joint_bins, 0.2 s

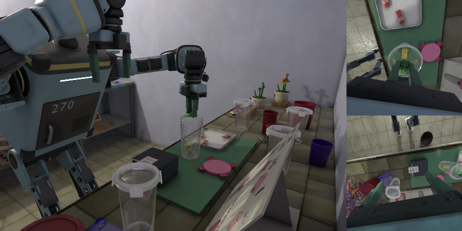R joints 133 23 -67 99 -69 116 -96, 423 -93 367, 0 0 -100, 0 100 0, 110. L joints 128 40 -92 94 98 -94 -60, 539 211 198, 0 0 -100, 91 -42 0, 23. Torso joints 402. Base. Camera 898 -572 450, -47 83 -29, 87 50 2

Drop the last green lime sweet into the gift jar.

124 129 126 130 126 126 127 255 122 126 129 126 125 129 128 42 133 128 128 128
